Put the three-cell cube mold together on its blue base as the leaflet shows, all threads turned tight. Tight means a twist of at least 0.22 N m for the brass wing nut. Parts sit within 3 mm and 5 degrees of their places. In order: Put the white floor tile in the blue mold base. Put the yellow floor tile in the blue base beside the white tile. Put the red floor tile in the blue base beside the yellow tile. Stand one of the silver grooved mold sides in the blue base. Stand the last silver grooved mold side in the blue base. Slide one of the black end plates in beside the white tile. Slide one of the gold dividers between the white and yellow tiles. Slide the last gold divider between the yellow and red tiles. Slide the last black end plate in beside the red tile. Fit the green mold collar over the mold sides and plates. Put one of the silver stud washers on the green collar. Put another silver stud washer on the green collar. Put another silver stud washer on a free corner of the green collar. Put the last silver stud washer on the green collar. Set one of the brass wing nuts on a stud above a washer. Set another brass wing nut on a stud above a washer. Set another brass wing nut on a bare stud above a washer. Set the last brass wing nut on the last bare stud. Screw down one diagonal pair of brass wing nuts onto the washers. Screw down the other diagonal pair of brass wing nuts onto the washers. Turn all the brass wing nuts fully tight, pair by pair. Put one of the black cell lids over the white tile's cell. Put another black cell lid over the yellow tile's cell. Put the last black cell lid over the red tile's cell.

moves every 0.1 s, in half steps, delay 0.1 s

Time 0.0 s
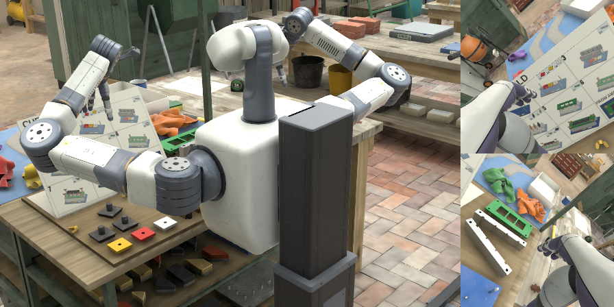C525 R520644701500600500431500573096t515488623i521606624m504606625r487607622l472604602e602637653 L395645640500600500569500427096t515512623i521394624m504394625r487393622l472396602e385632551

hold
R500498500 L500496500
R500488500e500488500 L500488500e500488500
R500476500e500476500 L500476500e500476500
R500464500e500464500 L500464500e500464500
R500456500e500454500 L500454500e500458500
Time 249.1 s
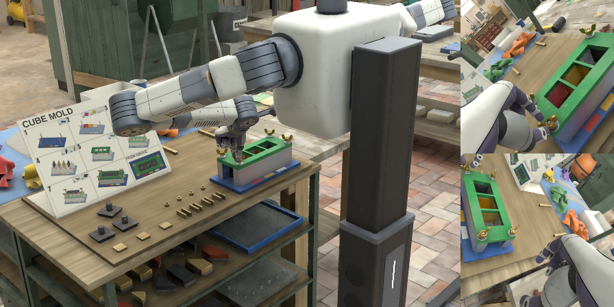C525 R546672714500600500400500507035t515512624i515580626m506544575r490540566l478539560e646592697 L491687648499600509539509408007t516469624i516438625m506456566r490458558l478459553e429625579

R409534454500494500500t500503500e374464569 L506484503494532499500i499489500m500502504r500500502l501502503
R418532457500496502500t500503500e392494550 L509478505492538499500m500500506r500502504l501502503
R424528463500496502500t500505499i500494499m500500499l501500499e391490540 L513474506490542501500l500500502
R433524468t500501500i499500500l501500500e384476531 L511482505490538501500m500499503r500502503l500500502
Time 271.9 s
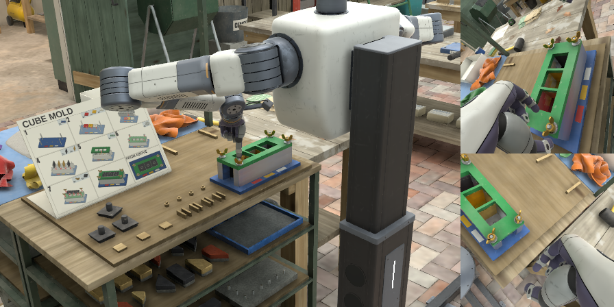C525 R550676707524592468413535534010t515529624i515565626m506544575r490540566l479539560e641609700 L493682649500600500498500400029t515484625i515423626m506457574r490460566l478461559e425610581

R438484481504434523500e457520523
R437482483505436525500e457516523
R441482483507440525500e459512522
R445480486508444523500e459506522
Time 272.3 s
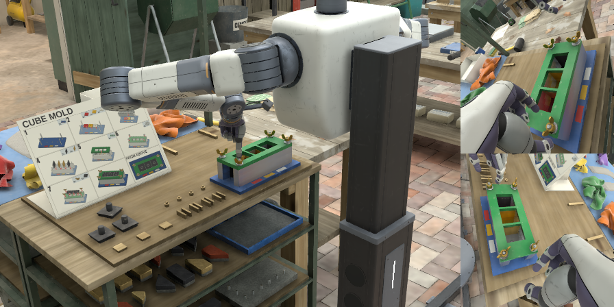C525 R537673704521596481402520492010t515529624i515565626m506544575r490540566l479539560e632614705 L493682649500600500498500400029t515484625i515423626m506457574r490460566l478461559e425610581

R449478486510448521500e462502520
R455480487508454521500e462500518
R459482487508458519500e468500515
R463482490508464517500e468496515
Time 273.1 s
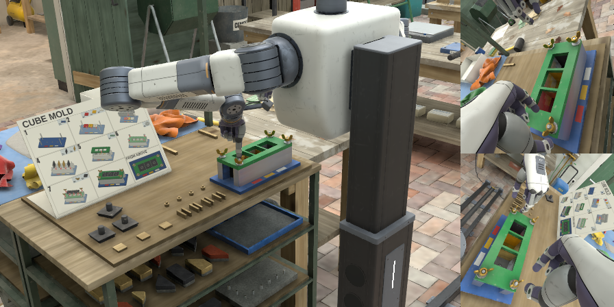C525 R520666700502600499418501442010t515529624i515565626m506544575r490540566l479539560e618614711 L493682649500600500498500400029t515484625i515423626m506457574r490460566l478461559e425610581

R492496497502492504500
hold
hold
R500502502 L500500500500502500500t500499500i500502500
R500518500 L500502500500510500500t500488500i500512500
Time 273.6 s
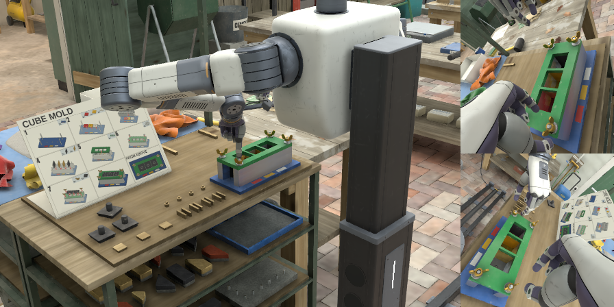C525 R519665700500600500421500438010t515529624i515565626m506544575r490540566l479539560e617614712 L493682649500600500498500400029t515484625i515423626m506457574r490460566l478461559e425610581

R500538500 L500508502502520500500
R500566500 L500518502502520500500t500496499i500505499
R502584500 L500526500500516500500t501483496i502518495m500500498r500499498l501500499
R502582500 L500530500t500496499i501506499m500499500r500499500l501500500e502506504
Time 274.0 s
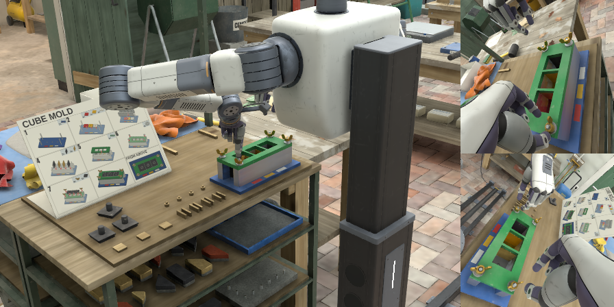C525 R519672700500600500421500438010t515529624i515565626m506544575r490540566l479539560e616617711 L493683649500600500488500401014t515474624i515434626m506457574r490460566l478461559e424609580

R500564500 L500530500t501484496i502516495m500500498r500500498l500500499
R500548500 L500518500t500506502i499493502m500500501r500500501l500500501
R500536498 Lt499506502i498490502
R500522498 Lt499509502i498488503m500500502
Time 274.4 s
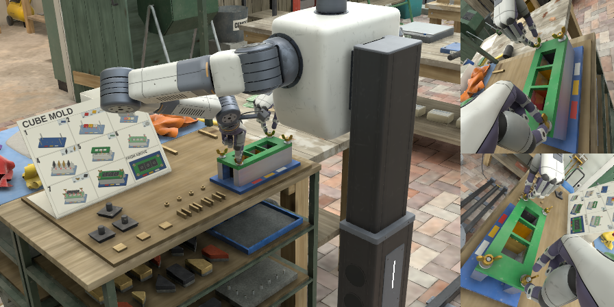C525 R519686700500600500421500438010t515529624i515565626m506544575r490540566l479539560e615622710 L493688649500600500484500401000t516464622i516444623m506456573r490460565l479461558e425611580

R500508500 L500502500t499504501
Lt500501500i500499500
L500500500t500499500i500502500
hold
Li500501500
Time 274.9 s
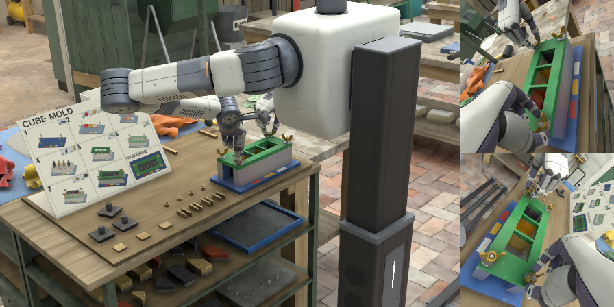C525 R519689700500600500421500438010t515529624i515565626m506544575r490540566l479539560e615623710 L493689649500600500484500401011t515472624i515435626m506456574r490459566l479461559e425611580

hold
hold
L500498502
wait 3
Le501512492
Le503538474
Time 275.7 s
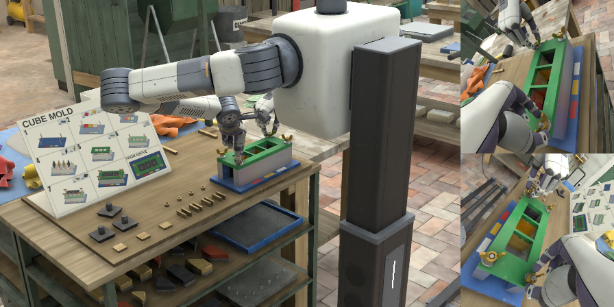C525 R519689700500600500421500438010t515529624i515565626m506544575r490540566l479539560e615623710 L493689649500600500484500401011t515471624i515435625m506456574r490459566l479461559e425611580

Le506556462
Le511564459
Re498492504 Le515564459
Le519564460
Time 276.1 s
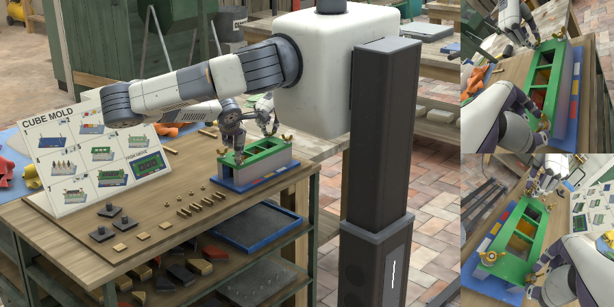C525 R519689700500600500421500438010t515529624i515565626m506544575r490540566l479539560e615623710 L493689649500600500484500401011t515471624i515435625m506456574r490459566l479461559e426620574

Le522562462
Le526562465
Le528562465
Le532560467
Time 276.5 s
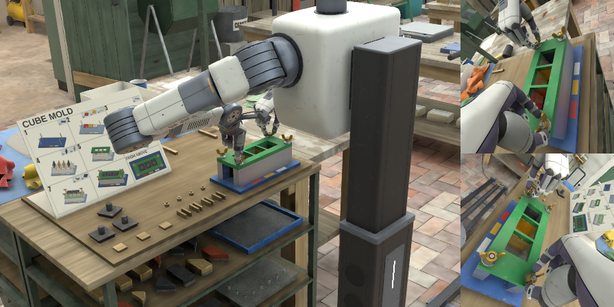C525 R519689700500600500421500438010t515529624i515565626m506544575r490540566l479539560e615622710 L493689649500600500484500401011t515471624i515435625m506456574r490459566l479461559e430633566

R500500500500506500500t499505500i500496500 L500500500500506500500t500495500i500505500e529552471
R500500500500534498500t500510498i501490497m500500499r500500499l500500499 L502502500500534500500t501490497i502510497m500500499r500500499l500500499e504508484
R500502500500566498500t500504500i500496500r499500500l501500500 L502502500500566502500t500496500i500504500m499500500r500501500l500500501
R500500500500584500500t501510497i501489497m500500498r500500499l500500499e542500483 L500500500500584500500t501489497i502510497m500500499r500500499l500500499
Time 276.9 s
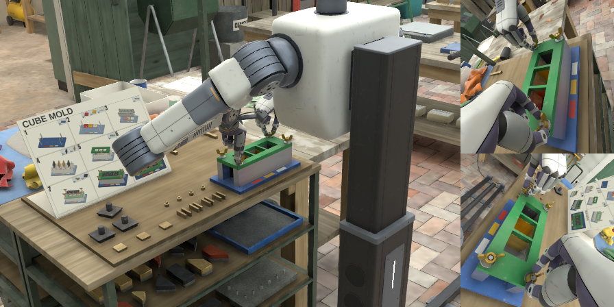C525 R519689700500600500416500445004t515533624i516561625m506543574r490540566l479539559e616622710 L494689649500600499476499403004t515467624i516439625m506456574r490459566l479461559e435641561

R500500498500588500500t503517494i503483494m500500497r500500497l501500497e542532470 L500500500500588500500t501481493i503519493m500500497r500500497l501500497e464426538
R500500498502588500500i503483493m500500497e533560459 L500500500500588498500t501485495i503515495l501500497e470426553
R500500498502590500500t504514496i503485495m500500497r500500497e519580452 L500500500500590500500t500493498i502509497m500500497r500500497l501499497
R500500498502594500500t505511497i502488496m500500497r500500497l501500498 L500500500500592498500t499493498m500500497r500500497l501500498
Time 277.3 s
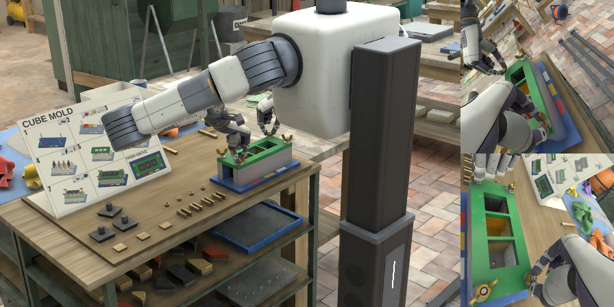C525 R519689700501600500400501500001t512535623i516559625m506544571r490540563l479539557e623626705 L493689649499600500426499432001t516465623i516441625m506456572r490460563l479461557e428627568

R500500500500598500500t505508498i501492497m500500497l500500498 L500500500500598498500i501509497m500500497l500500498
R500500500502598500500t505507498m500500497r500500497l500500498 L500500500500600498500m500500497r500500497l500500498
R500500500502586500500t505505499i500494498m500500497r500500497l500500498 L500500500500602500500m500500497l500500498
R500500500502576500500m500500497r500501498l500501498 L500500500500598500500t497492498m500500497r500499497l500499498
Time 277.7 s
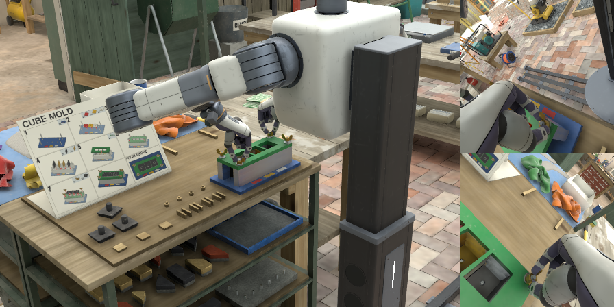C525 R519689700500600499420500561002t512534624i516559625m506544568r490540560l479539554e621641697 L493689649500600500400500491002t518465624i516440625m506456568r490460560l479460554e429624581

R502500500500568498500t506506499 L500500498500586500500t496496499i501507498m500500497e530492576
R502500498500566498500m500501498r500501499l500501499 L500500498500574500500t494496499m500500499r499498499
R502500498500566498500t504506499r499501499l500501499 L500500498500568502500t496495498
R502500498502562498500t504505499i500495499r499502499l500501500 L500500498498562502500
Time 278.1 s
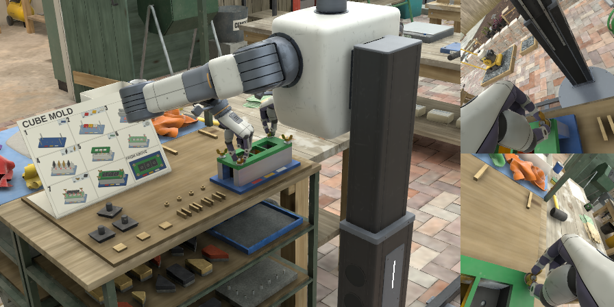C525 R519689700500600500458500591003t511534624i516559625m506544565r490541558l479540552e611653691 L493689649500600501413500549002t519465624i515439625m507456565r490459558l479459552e435623596

R502500498500546498500t505504499m500500501r500501500 L498500498498546502500t496496499i501507498
R502500498500532498500t506503500i500496499m500499502r500500501l500500501 L498500498500532500500
R504500498500524498500m500499503r500500502l501499502 L498500496500524500500t494495499i501509498e508490519
R504500498500524498500t507502500i499498499m500499503r500499503l501499502 L498500496500522502500i501508498m500500499e506482521
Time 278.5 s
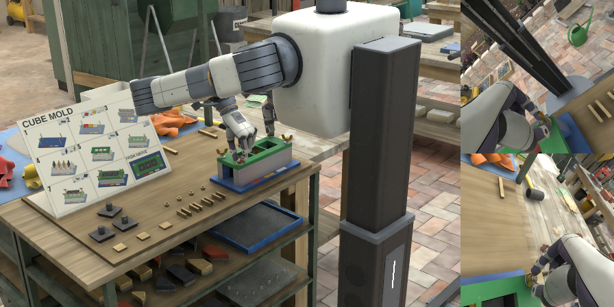C525 R518689700499600500490500600003t508533624i517559625m506544565r490542558l478541552e602660686 L494689649501600500434500575002t522464624i515439626m507456565r490458558l479459552e439623604

R504500498500522498500m500500503l501499503 L496500496500522502500t493497499i501507498
R502500498500520498500m500500503r500499503 L496500496500520502500t493498499i501505498m500500501r500500501l500500501
R498498498500516500500i499500500m500500503l500500502e477524467 L496500496500516502500t493499500i501505499m500500502r500500502
R498498498500514500500i498499500r500500502e478538441 Li501504499m500500503r500501502l500500502
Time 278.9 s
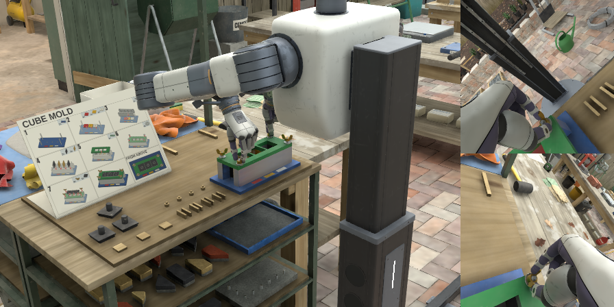C525 R518689700499600500505500600003t507533623i517559625m506544569r490541561l479540556e597663684 L494689649500600500445500584002t523464624i515438626m507456565r490458558l478459553e441620607

R502498496500512498500e476544425 L496500496500506500500t492498500i501506499m500500503r500501502l501501502
R500498498500512498500e472542424 L496502496500506500500t492499500i501505499
R500498498500512498500e468538422 L496502496500506500500r500500501l501500501
R504500498500512498500m500500501l500500501e467534420 L496502496500506502500t492500500i501504499m500500502r500500502l500500501
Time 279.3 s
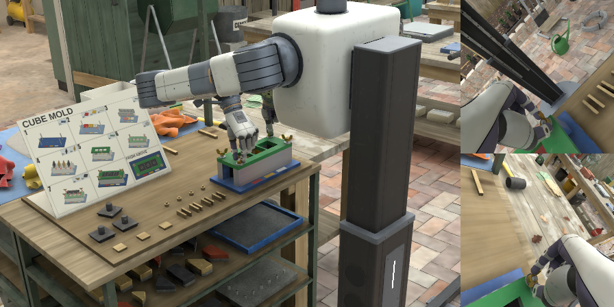C525 R518689700499600500513500599003t506533623i517559626m506544571r490541563l479540557e593670671 L494689649501600500449500586002t524464624i515438626m507456568r490459561l479460555e441620608

R500498498500498500500t510501501i499500500e503496510 L500500498500500500500l500500502
Rr500500501
Ri499498499 Lm500500501r500500501
Rt509502501
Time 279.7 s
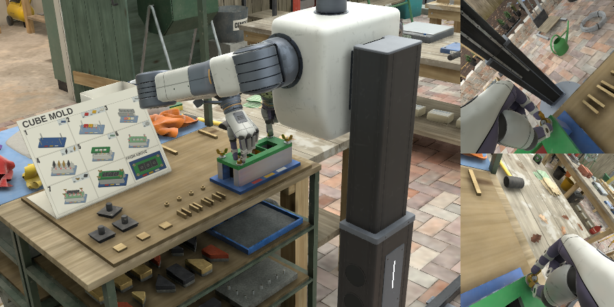C525 R518689700499600500514500599003t506533623i517559626m506544572r490541564l478540558e592672669 L494689649501600500449501586003t524465624i515438626m507456570r490459562l478460557e442620609

hold
R500498498500498500500i499500500m500500501 L500500498500496500500m499500501
R500498500500468500500t509500501i499500500 L500498498500466500500t492502500i501502499r500500501l501500501
R500494500502434500500t509497501i499503500m500500502r500500501l500500501 L500496498500432500500t491504500i500499499m500500502r500500502
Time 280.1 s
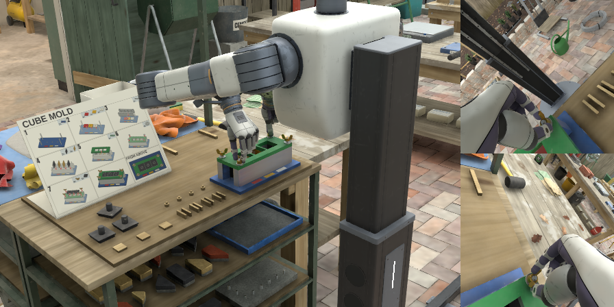C525 R518689700498600500513500599003t506534624i517560626m506544572r490541564l478540558e593672669 L494689649501600500448500586003t524465624i515438626m507456571r490459563l478460557e441620608

R500476500502418500500t508495501i499505500r500500502 L500476498500416500500t492506500i500496500m500500502l500500502e457498435
R498456498500426500500t506496500i499505500 L500456500500424500500t494505500m500500502r500500502e458484439
R498460500500454500500t504498499l501500501 L500460502500450500500t496504499m500500502r500501501e472482461
R500482500500480500500 L500482502t499502500r500501501
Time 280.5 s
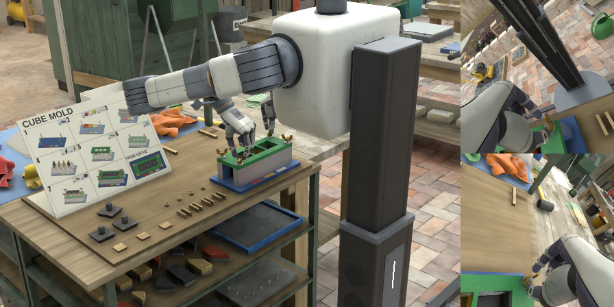C525 R518684700499600500466499594010t514529625i516564625m507544574r490541566l478540559e605666677 L494684649500600500414500551010t516471625i516436626m506456573r490459565l478460559e434620598

Rt500499500 Ll501501501
Rt499500500l500499500 Lt500499500
hold
R502500498500496500500t500490500i500511500 L498500500500496500500t500509500i499490500
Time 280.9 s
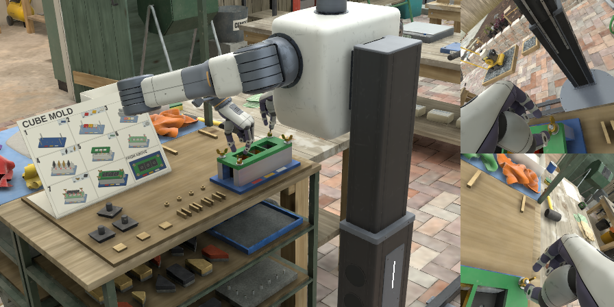C525 R518682700499600500458499591011t515528624i515565625m507544574r490541566l479539559e607664679 L494682649500600500409500543012t515472625i515435626m506456575r490460566l479461560e433619595

R507498493500484500500t500488500i500512500 L496500504500484500500t500512500i499488500
R513496487500470500500t500490500 L491500507500466500500
R523494478500452500500e566460525 L487502511500448500500
R527492473500438500500e581444531 L485500512500436500500i500499500
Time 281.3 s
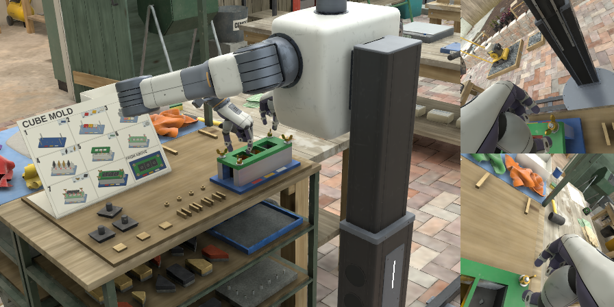C525 R519682699499600500448499586027t515517624i515576626m507544574r490541566l479539559e611662680 L493682650500600500405500532027t515482624i515424626m506456575r490460566l479461560e432619593

R532490469500432500500e585432532 L482500516502430500500
R532490469500430500500e581422531 L482500516502426500500
R532490469500430500500e571416532 L482500516500426498500
R532490469498428500500 L482500516500426498500
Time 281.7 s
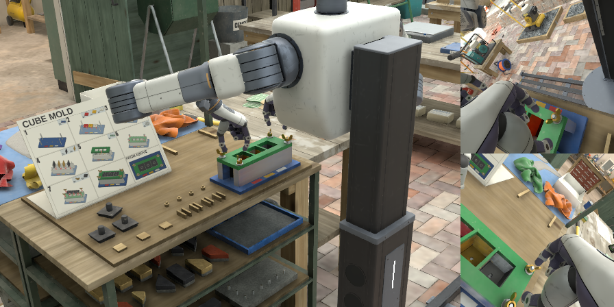C525 R525680693499600500417499555029t515516624i515577626m507544574r490541566l479539559e627650686 L490682653500600500401500486029t515484624i515423626m506456575r490460566l479461560e428619583

R529492471498430500500 L482500516500426500500
R525500477500442500500 L482500516500426500500
R518516484500462500500 L482500516500426500500
R509524491498480500500 L482500516500424500500
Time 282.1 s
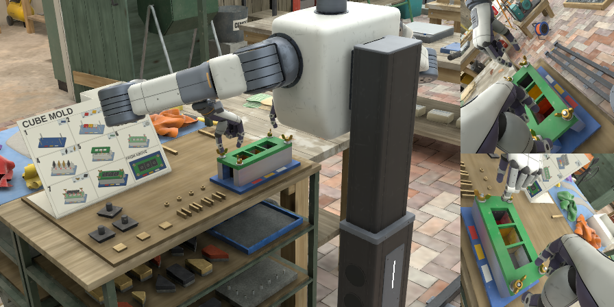C525 R531679687500600500401500512029t515516624i515577626m507544574r490541566l479539559e637634692 L486682656500600500421500439029t515484624i515423626m506456575r490460566l479461560e425618575

R504518496498492500500 L482500516500424500500
L482500518500426500500
L482502518500428500500
L484500516500436500500e514536504
